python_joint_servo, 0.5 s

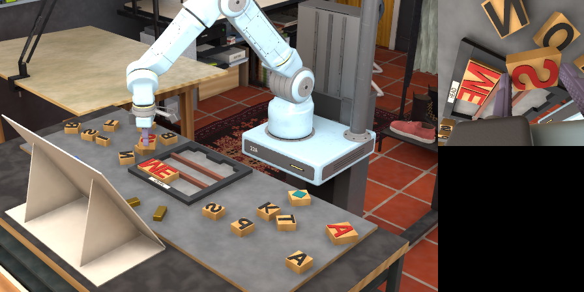R joints 5 34 -13 101 -5 53 11, 560 -130 84, 0 -1 -100, -74 -68 1, 57. Torso joints 499. Base. Camera 1501 1131 855, -62 -64 -45, -71 70 -1
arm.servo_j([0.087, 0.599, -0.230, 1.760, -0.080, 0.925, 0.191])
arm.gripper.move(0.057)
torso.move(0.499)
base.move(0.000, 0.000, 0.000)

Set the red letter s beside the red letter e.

arm.servo_j([-0.277, 0.686, -0.400, 1.637, 0.032, 1.032, 0.918])
arm.gripper.move(0.047)
